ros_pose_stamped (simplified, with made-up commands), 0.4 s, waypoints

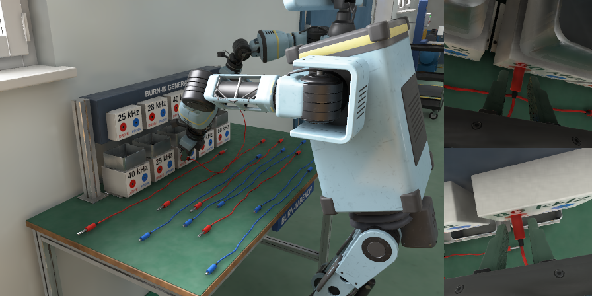R 651 -308 252, 49 0 -87, 1 -100 0, 26. L 630 -25 57, 49 -22 -84, 0 -97 25, 26. Base. Camera -240 1129 624, 49 -80 -35, -85 -52 0
right_pose: {position: {x: 0.6509, y: -0.3084, z: 0.2523}, orientation: {x: -0.967, y: -0.007, z: -0.253, w: 0.000}}
right_gripper: {position: 0.0263}
left_pose: {position: {x: 0.6303, y: -0.0253, z: 0.0574}, orientation: {x: 0.960, y: 0.030, z: 0.251, w: 0.121}}
left_gripper: {position: 0.0263}
base: {forward: 0.0000, left: 0.0000, turn_left: 0.000}

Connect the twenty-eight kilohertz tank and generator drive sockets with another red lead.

right_pose: {position: {x: 0.5523, y: -0.3227, z: 0.2998}, orientation: {x: -0.971, y: -0.002, z: -0.240, w: -0.001}}
left_pose: {position: {x: 0.5116, y: -0.0082, z: 0.1205}, orientation: {x: 0.967, y: 0.024, z: 0.238, w: 0.087}}
